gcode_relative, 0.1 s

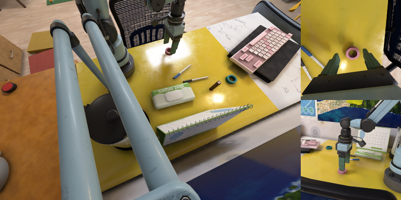R 282 3 48, 0 0 -100, 0 100 0, 72. Camera 20 -388 440, 13 34 -93, 93 -36 0

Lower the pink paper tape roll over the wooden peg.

G91 G1 X1.8 Y1.7 Z-3.8
